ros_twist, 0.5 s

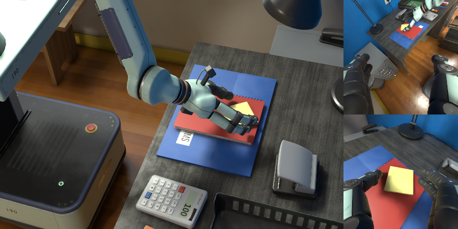R 781 -108 54, 65 46 -60, 63 -77 10, 96, tips 0 -60 177, 15 58 178, -15 59 178. L 462 233 283, 60 -46 -66, -70 -70 -14, 152, tips 0 92 177, 15 -91 178, -15 -91 178. Camera 947 -1018 1073, -24 62 -75, 95 31 -4

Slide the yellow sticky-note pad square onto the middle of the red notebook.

right_twist: {linear: {x: 0.003, y: 0.002, z: -0.020}, angular: {x: 0.02, y: 0.00, z: 0.00}}
right_gripper: {position: 0.097}
right_thumb: {thumb_x: 0.000, thumb_y: 0.000, thumb_z: 0.000}
right_index: {index_x: 0.000, index_y: 0.000, index_z: 0.000}
right_middle: {middle_x: 0.000, middle_y: 0.000, middle_z: 0.000}
left_twist: {linear: {x: 0.000, y: 0.000, z: 0.000}, angular: {x: 0.00, y: 0.00, z: 0.00}}
left_gripper: {position: 0.152}
left_thumb: {thumb_x: 0.000, thumb_y: 0.000, thumb_z: 0.000}
left_index: {index_x: 0.000, index_y: 0.000, index_z: 0.000}
left_middle: {middle_x: 0.000, middle_y: 0.000, middle_z: 0.000}
